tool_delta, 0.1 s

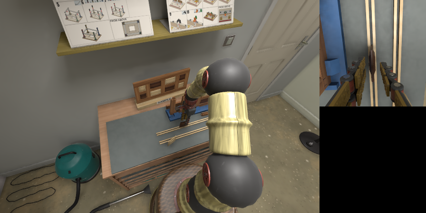R 186 838 526, 1 100 0, 32 0 -95, 29. Camera 947, 0 79 61, 100 0 0

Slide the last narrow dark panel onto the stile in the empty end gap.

R500500524500500500500
